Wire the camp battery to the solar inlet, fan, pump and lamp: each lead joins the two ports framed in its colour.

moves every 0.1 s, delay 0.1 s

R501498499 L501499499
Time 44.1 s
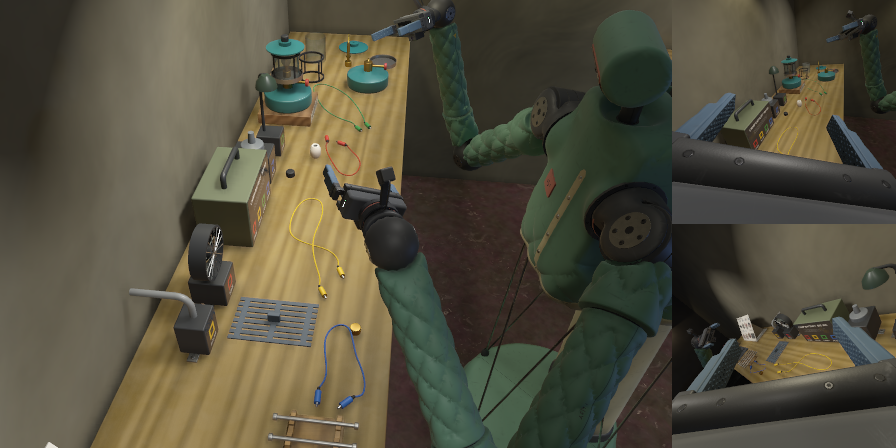C540 R535653637422507437445542572110e618767661 L511656473475507597591536520110e576743351

R501496499 L502497499
R502491499e499493500 L502491499e499494502
R502484499e500486499 L501484499e499487502
R502478499e500479500 L501478499e498481502
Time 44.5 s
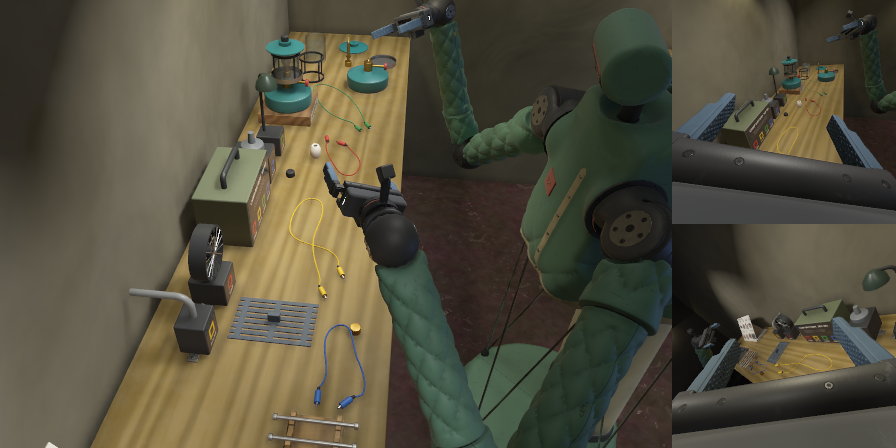C540 R535651637422507437445542572110e618766662 L511653473475507597591536520110e576742351

R501473498e498476503 L502474499e496479502
R501473499e498475503 L502474499e496478502
R501477499e499479500 L501477499e498481502
R501480499e500481499 L501480498e500483502
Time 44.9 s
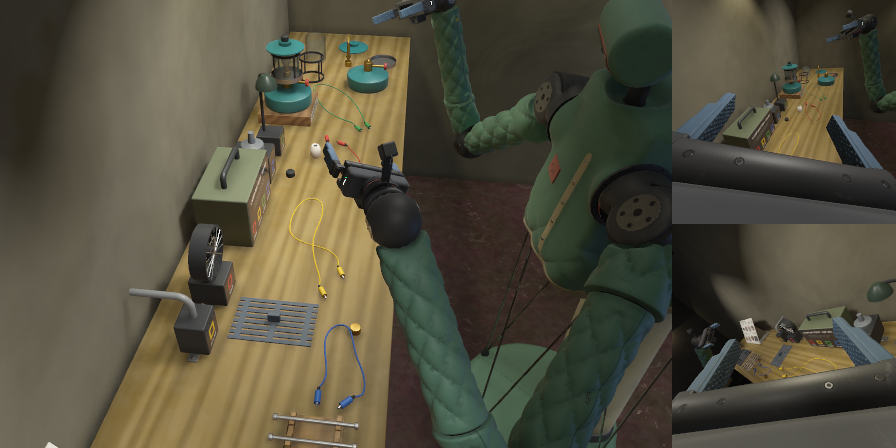C540 R535640637422507437445542572110e618755663 L511642473475507597591536520110e575732351

R501478499e500480500 L501479498e499482502
R502478499e500480499 L501479499e499482502
R502477498e499479500 L501477499e499480502
R501479498e499481499 L502479499e499482502
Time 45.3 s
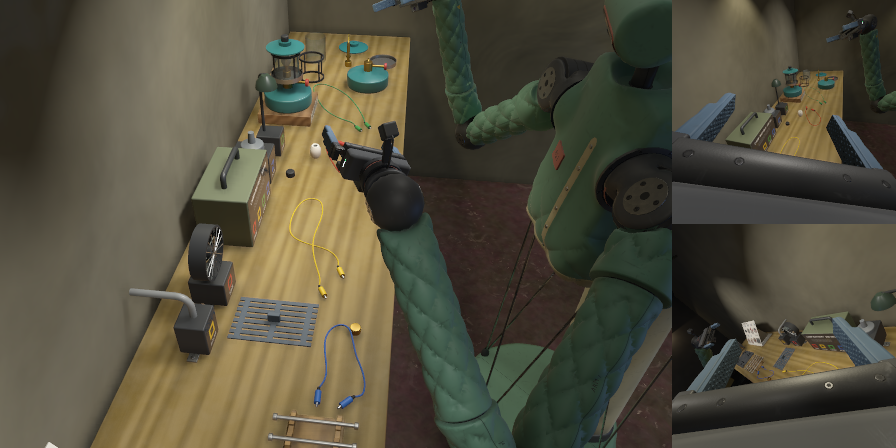C540 R535631637422507437445542572110e618746663 L511633473475507597591536520110e575723351

R501479499e499480499 L502479499e499482502
R501481499e500482498 L501481499e501483502
R502485499e502486495 L501486498e503486502
R502492499 L502493498
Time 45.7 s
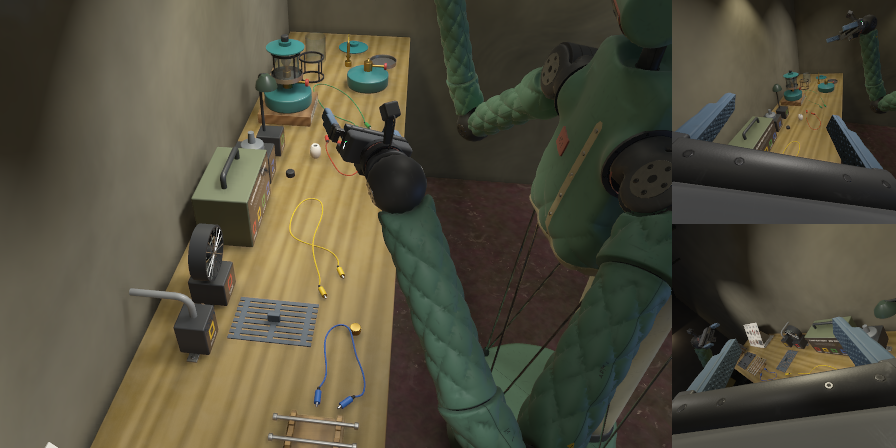C540 R535623637422507437445542572110e618738662 L511625473475507597591536520110e575714351

hold
hold
hold
hold
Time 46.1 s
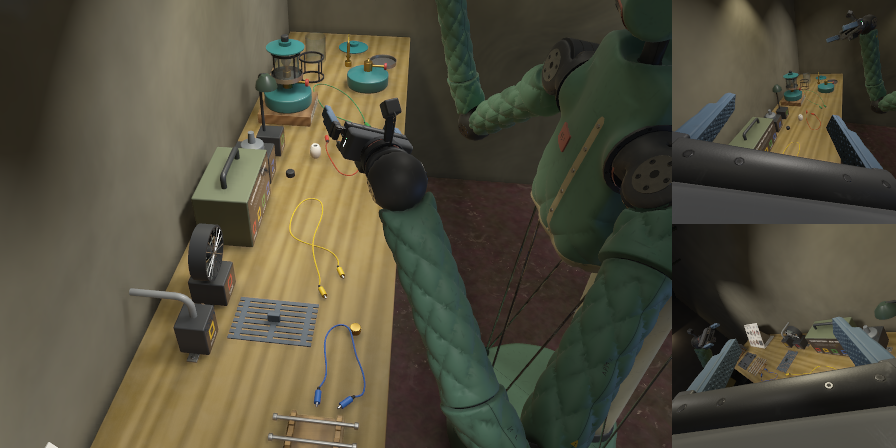C540 R535622637422507437446542572110e618736661 L511625473475507597591536520110e576712351

L502498499
B499505499
B497515496
B494526492
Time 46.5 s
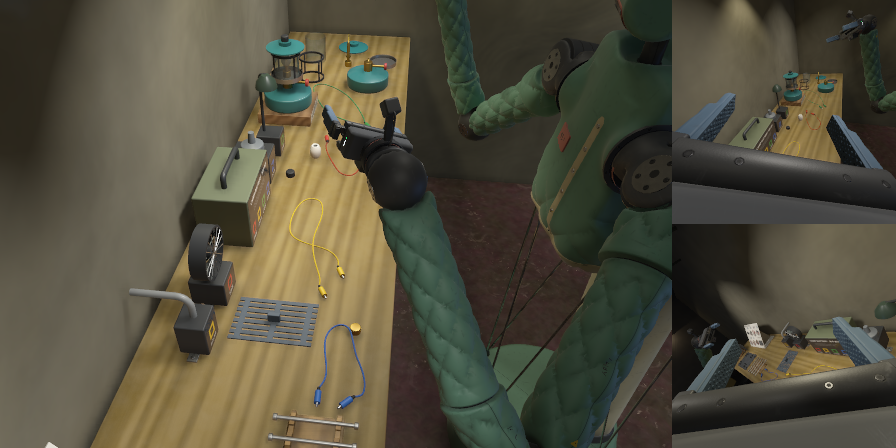C540 R536623637422507438446543572110e619736661 L511624473476508597591536520110e576712351

B492537489
B490546487
B489554484
B488558483
